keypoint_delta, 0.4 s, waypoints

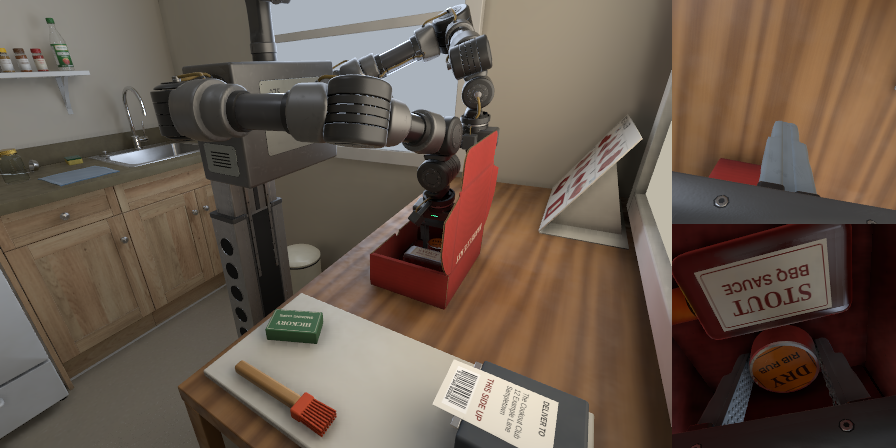R 235 409 736, 12 98 17, -81 0 58, 55. L 351 269 882, 6 99 8, 81 0 -58, 0. Base. Camera 431, -2 42 91, 100 5 0

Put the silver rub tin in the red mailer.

R500501500511500492490500507 L500500499503500498496500504 B500500500
